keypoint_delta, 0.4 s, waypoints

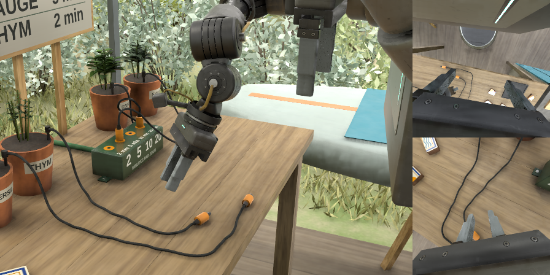R -59 480 937, -43 89 -13, -30 -1 95, 31. L 150 202 710, 0 100 0, -37 0 -93, 110. Camera 562, 1 39 92, 100 -2 0

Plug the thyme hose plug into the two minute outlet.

R482495453585520512553521496 L500500500
